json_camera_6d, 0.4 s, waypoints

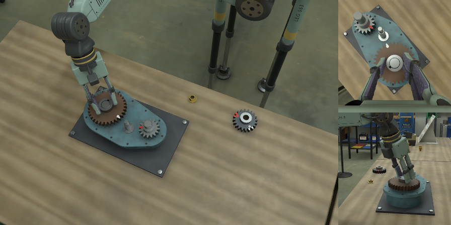R -189 -30 959, 21 74 64, -92 38 -13, 41. Camera 939, -6 -45 -89
{"arm": {"position": [-0.189, -0.030, 0.959], "rotation": [0.340, 0.557, -0.758, -0.916, 0.378, -0.132], "gripper": 0.041}}

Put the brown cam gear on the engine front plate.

{"arm": {"position": [-0.189, -0.028, 0.964], "rotation": [0.344, 0.553, -0.759, -0.917, 0.372, -0.145], "gripper": 0.032}}
